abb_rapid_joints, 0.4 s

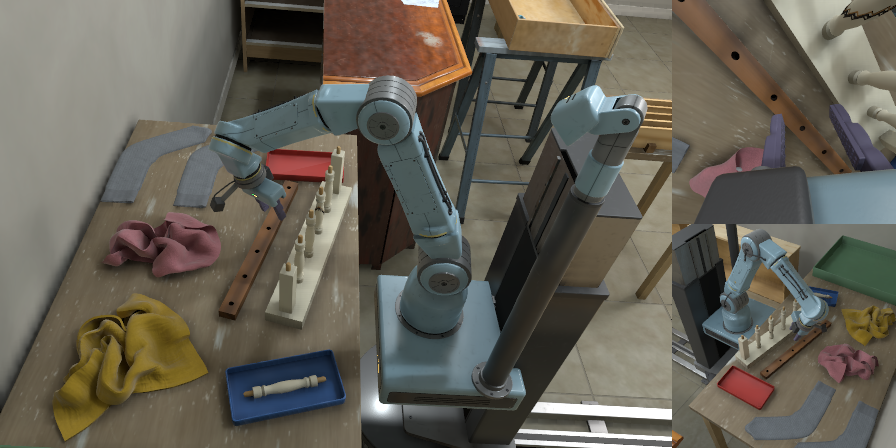R joints 7 21 -4 101 -33 90 95, 465 -99 880, -32 -8 -95, -73 65 19, 46. Torso joints 324. Camera 359 842 1758, -4 -71 -70, -100 -1 8
MoveAbsJ [7.0,20.7,-4.1,101.4,-33.1,89.9,95.3], vmax, fine, tool0;
g_MoveTo 45.9;
Set_torso [323.7];

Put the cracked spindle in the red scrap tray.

MoveAbsJ [4.8,26.9,-13.3,96.3,-48.0,122.1,106.0], vmax, fine, tool0;
g_MoveTo 42.8;
